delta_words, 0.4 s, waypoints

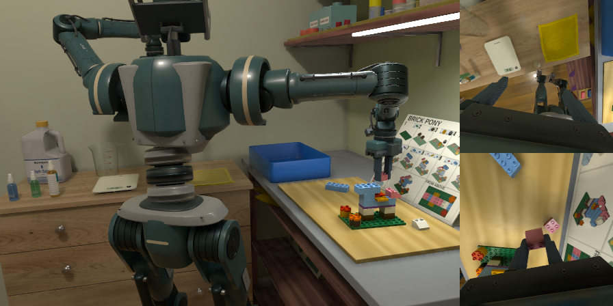R 479 362 1142, 0 100 -1, 90 0 43, 30. L -282 63 1444, 0 100 0, 95 0 -32, 110. Base. Camera 465, -1 23 97, 100 4 0

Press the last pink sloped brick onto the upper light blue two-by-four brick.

R left 25 up 21 near 43 cw 35 close 30 L right 0 B500500500
